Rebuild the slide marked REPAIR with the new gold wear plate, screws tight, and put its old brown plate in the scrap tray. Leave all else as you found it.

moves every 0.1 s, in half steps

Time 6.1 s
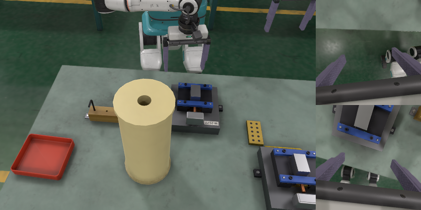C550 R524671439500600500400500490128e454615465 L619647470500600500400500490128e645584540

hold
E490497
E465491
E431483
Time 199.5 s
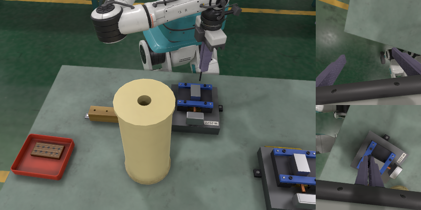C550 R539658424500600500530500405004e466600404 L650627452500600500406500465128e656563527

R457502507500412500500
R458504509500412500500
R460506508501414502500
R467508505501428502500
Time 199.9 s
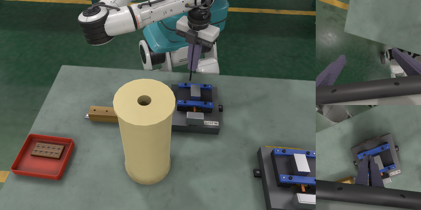C550 R528659426500600500587500451004e457603406 L650627452500600500406500465128e656563527

R480512504500446500500e479506506
R490516502500470500500e486504503
R496518502
R500520500
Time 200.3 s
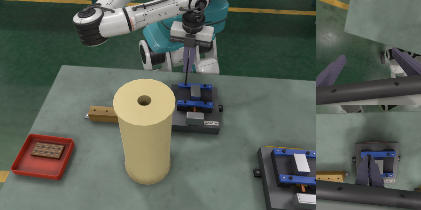C550 R525662427500600500597500475004e454605407 L650627452500600500406500465128e656563527

R502518499500508500500
R502510499500544500500
R504508498500580500500
R505508496500598500500
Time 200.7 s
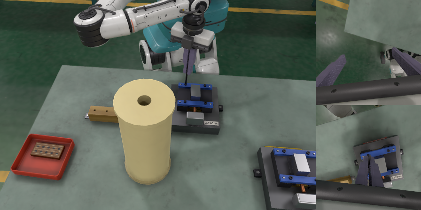C550 R526664426500600500584500446004e454606406 L650627452500600500406500465128e656563527

R505508496500602500500
R502508495500602500500e496496500
R502508495499594498500e496494502
R501504497500558500500
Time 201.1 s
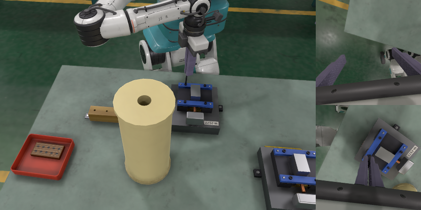C550 R526664425500600500525500403004e454605406 L650627452500600500406500465128e656563527

hold
hold
R500504500500504500500
hold
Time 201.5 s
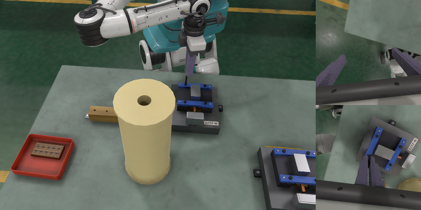C550 R526664425500600500517500401004e454605406 L650627452500600500406500465128e656563527

hold
R501504497500534500500
R500504496500568500500
R500504496500578500500
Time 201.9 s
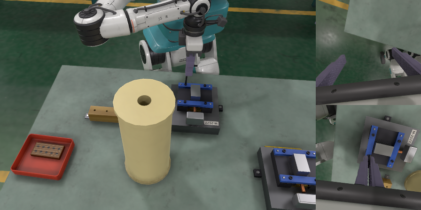C550 R526664425500600500493500400004e454605406 L650627452500600500406500465128e656563527

R500504496500580500500
R498504496500582500500
R498504496502578499500e494496500
R498504496502550499500
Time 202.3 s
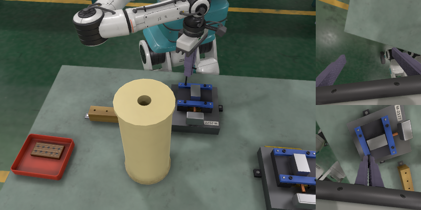C550 R526664424500600500440500420004e453604407 L650627452500600500406500465128e656563527

hold
hold
R500502500501488502500
R501498502501474502500
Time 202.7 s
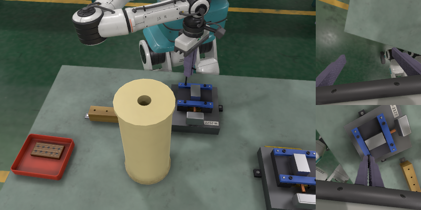C550 R526664424500600500439500421004e453604407 L650627452500600500406500465128e656563527

R501492502500480500500
R500486500500492500500
R500480500
R497474499
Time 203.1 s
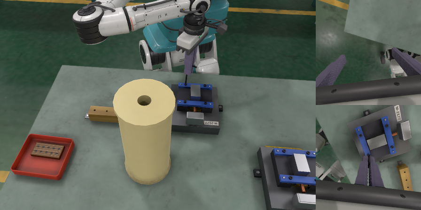C550 R526661424500600500446500416004e454603407 L650627452500600500406500465128e656563527

R478466494500510500500
R455462486500522500500
R429472479500528500500
R411486472500532500500
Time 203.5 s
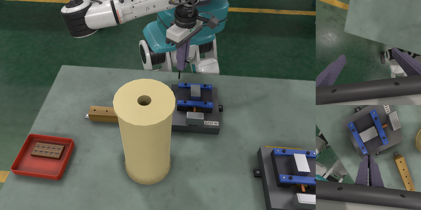C550 R517654421500600500435500424004e443600411 L650627452500600500406500465128e656563527

R404498470500534500500
R402504471501534502500
R402506471501534502500
R402508473501534502500
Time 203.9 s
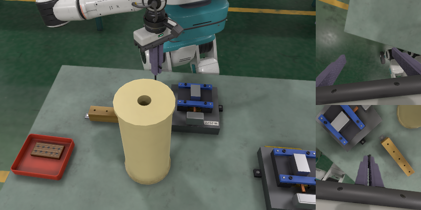C550 R495655415501600501417501444004e422602427 L650627452500600500406500465128e656563527

R404510472499534503500
R404510470499534503500
R404512470501534502500
R404514470500534500500
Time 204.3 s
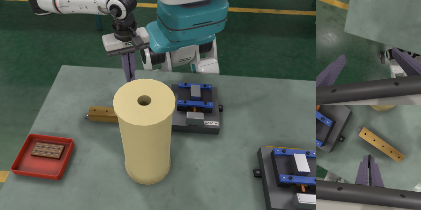C550 R473657408500600501405501468004e409603445 L650627452500600500406500465128e656563527

R404516472498532501500
R404518472499532503500e478504557
R407524473499534503500e482506546
R413530473499534503500e488502539
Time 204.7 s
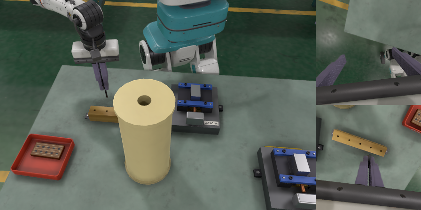C550 R452661402500600501400500493004e403604458 L650627452500600500406500465128e656564527

R435538479498528501500e492498527
R459542489500520500500e495500515
R481538495500510500500
R495530498
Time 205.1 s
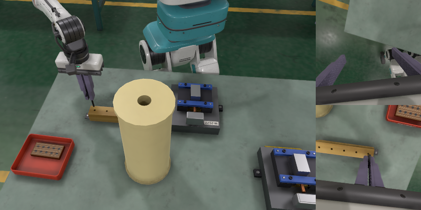C550 R442669399500600501400500509004e402604463 L650627452500600500406500465128e656563527

R500522500
R503516501
R503514501
R500514500
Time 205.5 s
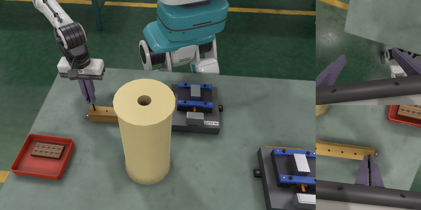C550 R442674399500600500400500509004e402604463 L650627452500600500406500465128e656563527

hold
R500502500
hold
hold
R500516500
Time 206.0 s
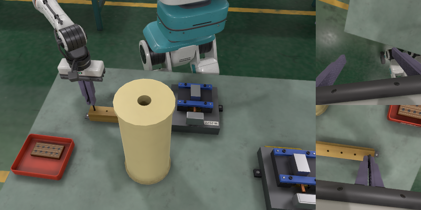C550 R442675399500600500400500509004e402604463 L650627452500600500406500465128e656563527

R500530500
R500528500
R500520500
R500510500
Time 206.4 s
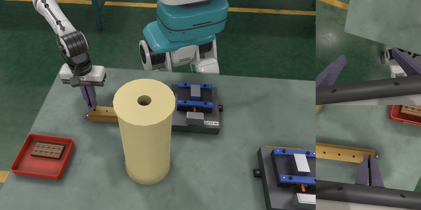C550 R441681399500600500400500509004e402603462 L650627452500600500406500465128e656563527

hold
hold
R500500500500500500518
hold
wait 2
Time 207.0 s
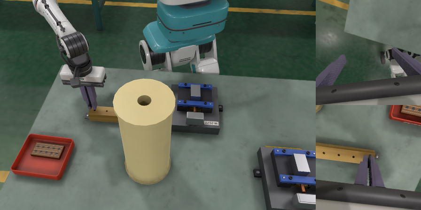C550 R441681399500600500400500509016e402603462 L650627452500600500406500465128e656563527

hold
hold
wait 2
R500480500
R500458500
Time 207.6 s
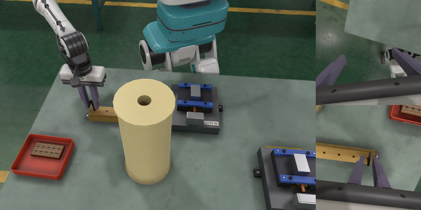C550 R441680399500600500400500509022e402603462 L650627452500600500406500465128e656563527

R500442500
R503438503500500500538
R523450514
R541468526
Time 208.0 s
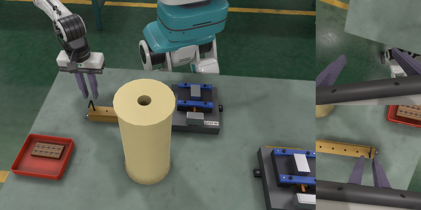C550 R444667400500600500400500509028e402603463 L650627452500600500406500465128e656563527

R553482534
R556492537
R550498532500498500500
R535500522
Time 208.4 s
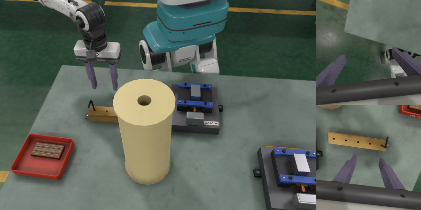C550 R455665408500600500400500508060e403603461 L650627452500600500406500465128e656563527

R518500512
R506502504502500499500
hold
hold
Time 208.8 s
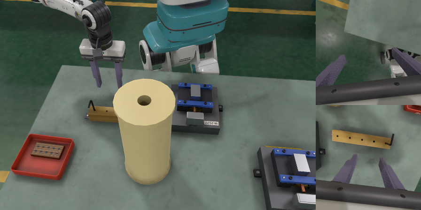C550 R458665409500600500400500508060e403603460 L650627452500600500406500465128e656563527

hold
hold
hold
hold
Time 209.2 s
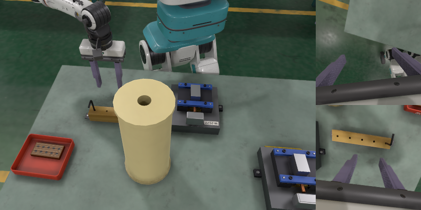C550 R458665409500600500400500508060e403603460 L650627452500600500406500465128e656563527

hold
hold
hold
hold
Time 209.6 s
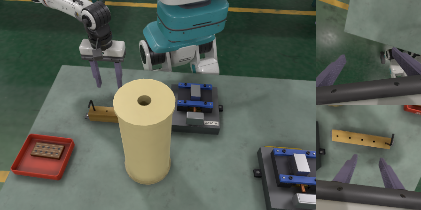C550 R458665409500600500400500508060e403603460 L650627452500600500406500465128e656563527

done
